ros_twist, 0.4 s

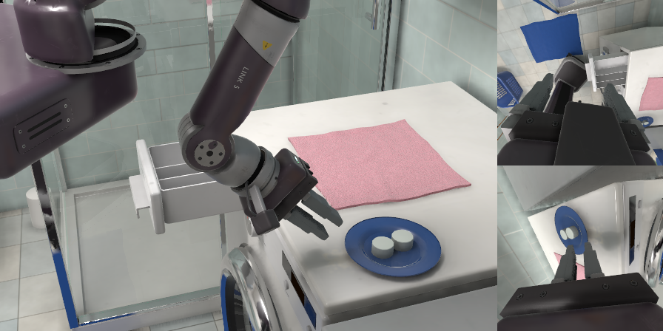R 246 -405 920, 47 -55 -69, -45 53 -72, 18. L 460 160 1129, 0 0 -100, 41 -91 0, 94. Camera -428 -673 1453, 74 43 -52, 49 -87 -3

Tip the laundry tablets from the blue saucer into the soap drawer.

right_twist: {linear: {x: 0.012, y: -0.013, z: -0.018}, angular: {x: 0.00, y: 0.00, z: 0.00}}
right_gripper: {position: 0.018}
left_twist: {linear: {x: 0.000, y: 0.000, z: 0.000}, angular: {x: 0.00, y: 0.00, z: 0.00}}
left_gripper: {position: 0.094}
